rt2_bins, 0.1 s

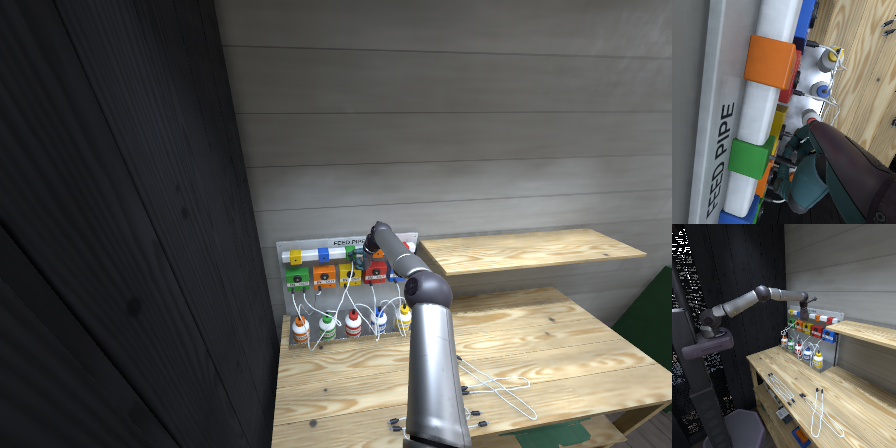R 816 -23 398, 45 76 -47, -6 -50 -87, 1, tips 17 35 106, 19 57 108, 6 45 63, -10 43 56, -22 42 51. Base. Camera 33 141 1008, 87 -11 -47, -13 -99 0

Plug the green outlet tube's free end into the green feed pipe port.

0 129 128 128 128 132 125 255 128 128 128 128 128 128 128 128 128 128 128 128 128 128 128 128 128 128
